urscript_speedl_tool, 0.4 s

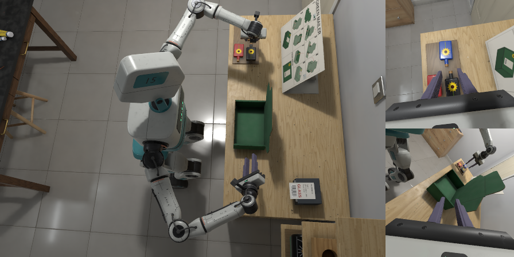R 107 1444 320, 10 52 85, 75 -60 28, 33. L 158 1519 1023, 3 91 41, 100 0 -6, 49. Base. Camera 1606, -11 94 31, 99 11 0

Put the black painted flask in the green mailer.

speedl(in_tool([-0.091, 0.092, -0.032, -0.15, 0.37, 1.47]), a=5) # right
rq_move(189) # right
speedl(in_tool([0.000, 0.000, 0.000, 0.00, 0.00, 0.00]), a=5) # left
rq_move(158) # left
set_base([0.000, 0.000, 0.000])
